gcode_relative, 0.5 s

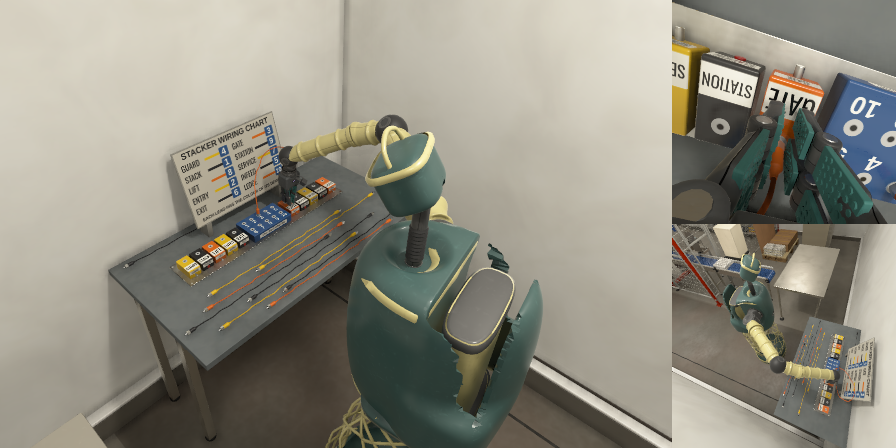R 870 -530 924, 9 -3 -100, 15 99 -2, 12. Base. Camera -263 829 2212, 42 -65 -63, -83 -55 1

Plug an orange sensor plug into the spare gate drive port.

G91 G1 X0.6 Y0.6 Z4.3 A0.0 B0.0 C0.0 S22.0
